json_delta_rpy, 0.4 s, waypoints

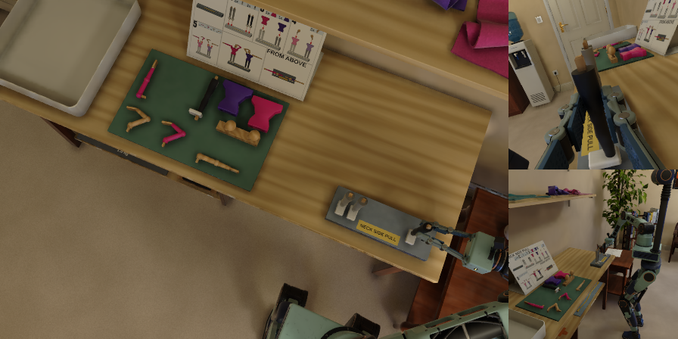R 430 -109 130, 1 100 -8, 100 -1 -2, 22. Base. Camera 55 250 1481, 25 11 -96, 40 -92 0

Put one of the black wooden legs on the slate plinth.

{"arm": {"position": {"x": 0.0, "y": 0.0, "z": -8.9}, "grip": 0.00}, "base": {"forward": 0.1, "left": 0.2, "turn_left": 0.0}}
